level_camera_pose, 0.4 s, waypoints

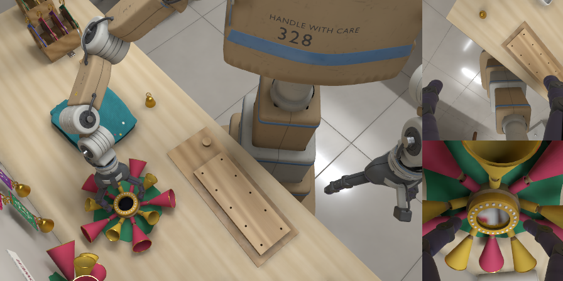R -228 1080 324, 15 92 -35, 91 0 41, 79, tips 0 -48 146, 0 48 147. L 315 705 231, 0 100 0, -100 0 9, 126, tips 0 75 146, 0 -74 147. Base. Camera 1130, 2 90 43, 100 -2 0
R443770331515592465591500541079t500500500i500500500 L579676308500600500400500509126t500500500i500500500 B500500500

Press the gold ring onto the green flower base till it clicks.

R443768331516592465591500541076t500503500i500497500
